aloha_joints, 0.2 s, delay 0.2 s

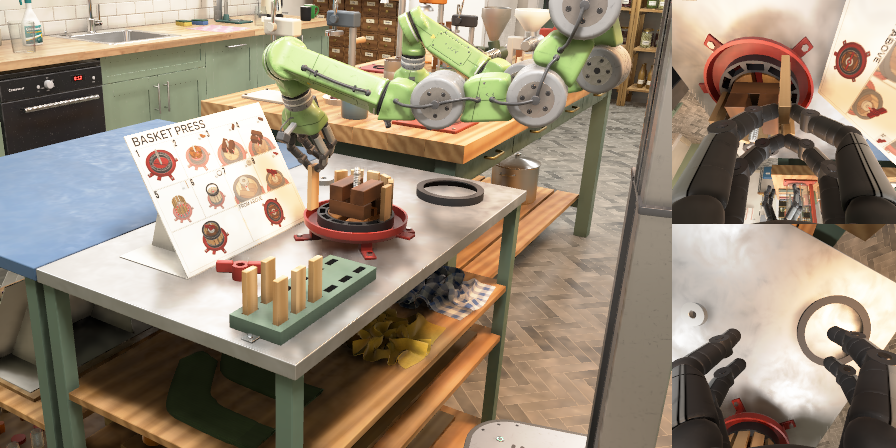R joints 14 -20 81 55 113 144 -87, 479 -342 193, 4 -19 -98, -98 -21 -1, 89, tips 19 -52 147, 18 53 147, -18 53 147, -18 -52 147. L joints 0 20 50 36 150 145 -63, 585 87 189, -12 -43 -89, 97 -26 0, 6, tips 18 11 146, 18 -11 146, -18 -4 145, -18 6 145. Torso joints 778. Base. Camera 87 1549 630, 28 -89 -36, -95 -30 2
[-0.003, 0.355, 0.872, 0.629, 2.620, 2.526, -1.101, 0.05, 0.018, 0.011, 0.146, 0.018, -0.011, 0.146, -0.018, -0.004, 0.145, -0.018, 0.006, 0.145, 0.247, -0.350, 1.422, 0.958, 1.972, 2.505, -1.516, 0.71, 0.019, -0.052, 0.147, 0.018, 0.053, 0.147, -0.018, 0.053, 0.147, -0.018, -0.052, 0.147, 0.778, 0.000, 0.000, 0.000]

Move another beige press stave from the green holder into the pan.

[-0.164, 0.401, 0.736, 0.720, 2.739, 2.375, -0.843, 0.00, 0.018, -0.005, 0.138, 0.018, 0.013, 0.134, -0.018, 0.017, 0.133, -0.018, -0.016, 0.133, 0.247, -0.351, 1.423, 0.959, 1.972, 2.506, -1.516, 0.71, 0.019, -0.053, 0.147, 0.018, 0.053, 0.147, -0.018, 0.053, 0.147, -0.018, -0.053, 0.147, 0.779, 0.000, 0.000, 0.000]
